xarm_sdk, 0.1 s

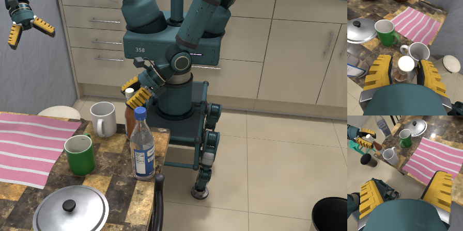R 437 -402 270, 52 52 -68, 62 -77 -11, 87. L 539 -72 157, 37 -72 -58, -89 -46 0, 50. Camera 1387 191 780, -78 -11 -62, -15 99 1
right.set_servo_cartesian([437.4, -402.4, 270.0, -170.8, -46.8, 32.2])
right.set_gripper_position(848)
left.set_servo_cartesian([538.6, -72.4, 157.1, 179.7, -54.3, -62.6])
left.set_gripper_position(489)

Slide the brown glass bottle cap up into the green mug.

left.set_servo_cartesian([538.4, -72.4, 157.1, 179.7, -54.3, -62.6])
left.set_gripper_position(97)
